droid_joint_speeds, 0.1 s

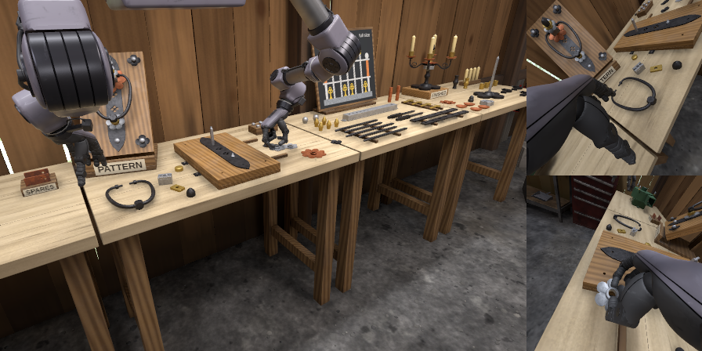R joints -19 39 94 76 -81 -79, 214 -384 888, -27 2 -96, 20 98 -4, 8, tips 14 29 109, 22 60 110, 5 44 63, -12 42 56, -28 39 51. L joints -55 1 137 22 -51 -37, 160 220 973, 0 0 -100, -88 48 0, 96, tips 15 12 123, 26 -105 124, 5 -106 125, -16 -106 122, -40 -102 103. Torso joints 663. Base. Camera -742 254 1323, 77 -47 -43, -53 -85 -3

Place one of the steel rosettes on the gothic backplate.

[-0.31, -0.15, 0.54, -0.25, 0.83, 1.30, 1.00, 0.000, 0.000, 0.000, 0.000, 0.000, 0.000, 0.000, 0.000, 0.000, 0.000, 0.000, 0.000, 0.000, 0.000, 0.000, 0.00, -0.02, 0.00, 0.00, -0.01, -0.01, 0.00, 0.000, 0.000, 0.000, 0.000, 0.000, 0.000, 0.000, 0.000, 0.000, 0.000, 0.000, 0.000, 0.000, 0.000, 0.000, 0.000, 0.000, 0.000, 0.00]
